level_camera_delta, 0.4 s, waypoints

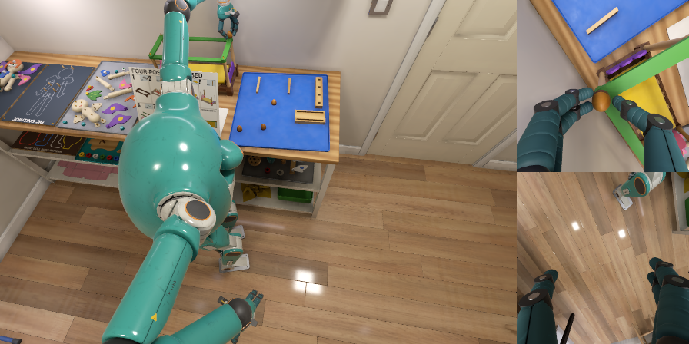R -90 960 29, 1 100 1, 49 -1 87, 126, tips 0 -75 146, 12 74 147, -12 74 147. L -189 776 1262, 1 100 0, -68 0 -74, 27, tips 0 22 145, 12 -22 146, -12 -21 147. Base. Camera 1024, -5 86 51, 100 5 0

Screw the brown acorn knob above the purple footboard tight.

Ri500500500m500500500 L499500501500542500478t500486496i500510498m500511497 B500500500
